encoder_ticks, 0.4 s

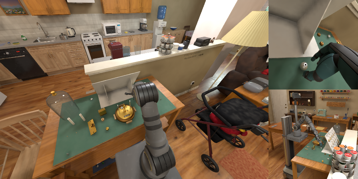R joints 1 34 -9 106 -60 9 94, 565 -94 54, 11 13 -99, 77 -64 0, 20, tips 12 17 104, 12 62 105, 5 36 62. Torso joints 581. Base. Camera 17 128 709, 68 -27 -68, -37 -93 0
2057,2435,1944,3253,1361,2146,3119,20,12,17,104,12,62,105,5,36,62,581,0,0,2048

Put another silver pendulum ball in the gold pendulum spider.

1984,2501,1859,3229,1345,2097,3184,16,13,21,104,13,58,105,5,36,62,581,0,0,2048
